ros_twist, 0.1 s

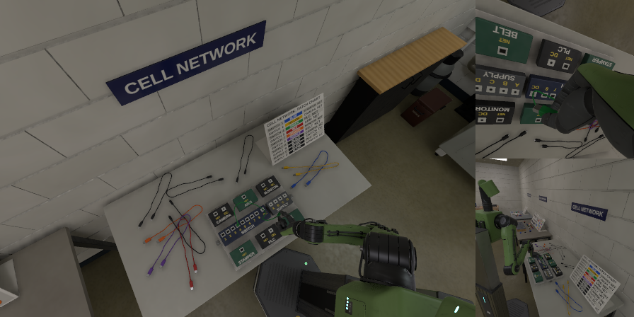R 305 -289 1069, 59 -66 -47, 3 59 -81, 1, tips 22 38 124, 15 61 125, 7 45 63, -10 43 56. Base. Camera 460 -35 2116, 10 -41 -91, -96 -27 2

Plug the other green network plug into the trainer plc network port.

twist: {linear: {x: 0.000, y: 0.000, z: 0.000}, angular: {x: 0.00, y: 0.00, z: 0.00}}
gripper: {position: 0.000}
thumb: {thumb_x: 0.000, thumb_y: 0.000, thumb_z: 0.000}
index: {index_x: 0.000, index_y: 0.000, index_z: 0.000}
middle: {middle_x: 0.000, middle_y: 0.000, middle_z: 0.000}
ring: {ring_x: 0.000, ring_y: 0.000, ring_z: 0.000}
cmd_vel: {linear: {x: 0.001, y: 0.000}, angular: {z: 0.36}}
